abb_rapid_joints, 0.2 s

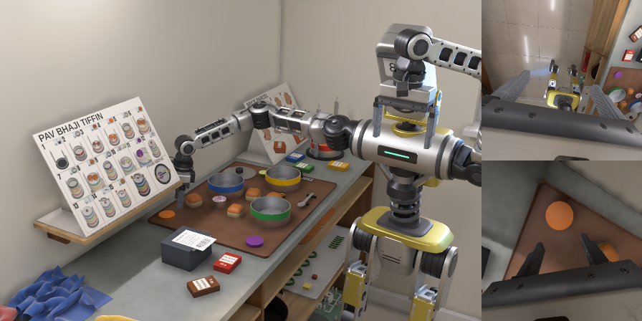R joints 57 94 -77 66 98 -65 13, 308 -693 68, 11 -10 -99, -66 -75 1, 66. L joints 158 13 -130 67 -26 106 -141, 389 110 507, 0 0 -100, 0 -100 0, 110. Torso joints 477. Base. Camera 1520 526 928, -73 -57 -38, -61 79 0
T_ROB_R: MoveAbsJ [57.4,93.5,-76.7,65.8,97.6,-65.1,13.0], vmax, fine, tool0;
T_ROB_R: g_MoveTo 66.0;
T_ROB_L: MoveAbsJ [158.1,12.6,-130.1,66.6,-25.7,106.3,-141.3], vmax, fine, tool0;
T_ROB_L: g_MoveTo 110.0;
Set_torso [476.5];
Set_base [0.0,0.0,0.0];

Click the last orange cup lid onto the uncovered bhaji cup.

T_ROB_R: MoveAbsJ [57.2,91.3,-76.8,62.3,98.0,-64.9,11.4], vmax, fine, tool0;
T_ROB_L: MoveAbsJ [158.0,12.5,-130.1,66.5,-25.7,106.3,-141.4], vmax, fine, tool0;
